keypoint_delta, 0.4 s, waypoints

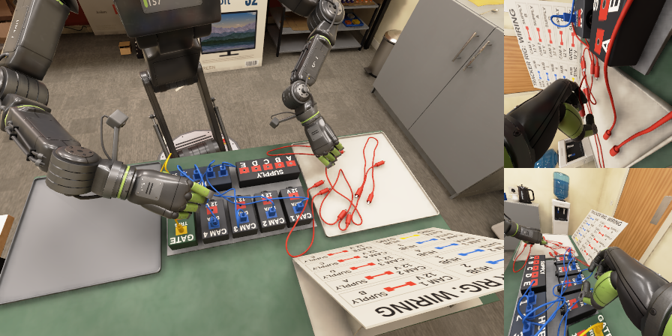R -87 451 243, 47 83 31, 85 -32 -41, 11, tips 17 29 106, 17 66 108, 6 44 74, -10 40 66, -21 39 60. L 278 577 446, 71 71 3, -4 0 100, 13, tips 17 -27 106, 17 -67 108, 6 -43 74, -10 -41 66, -22 -39 60. Base. Camera 625, 4 82 56, 100 -5 0

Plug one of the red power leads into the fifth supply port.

R500500500497501502504498499t500500500i500500500m500500500r500500500l500500500 L524462501453536494453536503t500500500i500500500m500500500r500500500l500500499 B500500500
